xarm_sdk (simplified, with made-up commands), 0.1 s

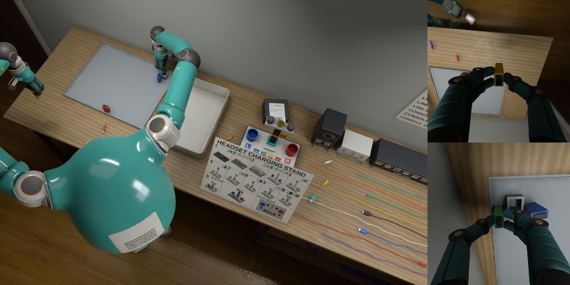R 562 -451 58, 1 -3 -100, -61 79 -3, 11, tips 0 -14 145, 12 14 146, -12 15 146. L 521 137 284, 1 0 -100, 76 65 0, 11, tips 0 15 145, 12 -14 146, -12 -13 147. Base. Camera -485 -82 1492, 34 -24 -91, -48 -87 6
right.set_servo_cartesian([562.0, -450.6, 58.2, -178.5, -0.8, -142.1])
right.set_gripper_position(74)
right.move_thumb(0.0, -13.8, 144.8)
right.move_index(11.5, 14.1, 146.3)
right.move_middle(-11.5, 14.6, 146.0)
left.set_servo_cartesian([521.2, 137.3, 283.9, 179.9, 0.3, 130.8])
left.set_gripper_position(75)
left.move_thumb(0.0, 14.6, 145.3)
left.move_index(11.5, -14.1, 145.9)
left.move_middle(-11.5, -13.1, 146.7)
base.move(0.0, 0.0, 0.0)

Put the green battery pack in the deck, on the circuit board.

right.set_servo_cartesian([561.0, -450.6, 81.2, -178.5, -0.7, -142.1])
right.set_gripper_position(0)
right.move_thumb(0.0, -2.2, 139.6)
right.move_index(11.5, 4.7, 142.8)
right.move_middle(-11.5, 6.1, 142.6)
left.set_servo_cartesian([521.2, 137.3, 284.2, 179.9, 0.4, 130.8])
left.set_gripper_position(0)
left.move_thumb(0.0, 3.2, 141.0)
left.move_index(11.5, -4.5, 142.2)
left.move_middle(-11.5, -3.1, 142.8)
